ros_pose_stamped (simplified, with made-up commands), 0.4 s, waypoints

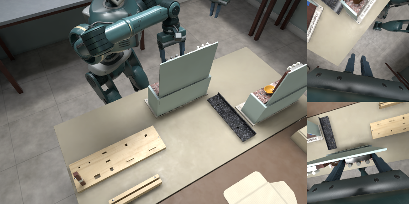R 404 -52 375, 22 -10 -97, -42 -91 0, 82. L 398 342 380, 0 -1 -100, -100 0 0, 18. Base. Camera 764 -686 1039, -35 48 -81, 81 59 0
right_pose: {position: {x: 0.4038, y: -0.0520, z: 0.3752}, orientation: {x: 0.969, y: -0.216, z: 0.119, w: 0.026}}
right_gripper: {position: 0.0821}
left_pose: {position: {x: 0.3978, y: 0.3422, z: 0.3804}, orientation: {x: 0.708, y: -0.707, z: 0.001, w: 0.003}}
left_gripper: {position: 0.0181}
base: {forward: 0.0000, left: 0.0000, turn_left: 0.000}

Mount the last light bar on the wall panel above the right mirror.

right_pose: {position: {x: 0.3835, y: -0.0425, z: 0.4132}, orientation: {x: 0.969, y: -0.216, z: 0.115, w: 0.027}}
right_gripper: {position: 0.1100}
left_pose: {position: {x: 0.3977, y: 0.3421, z: 0.3805}, orientation: {x: 0.708, y: -0.707, z: -0.003, w: -0.003}}
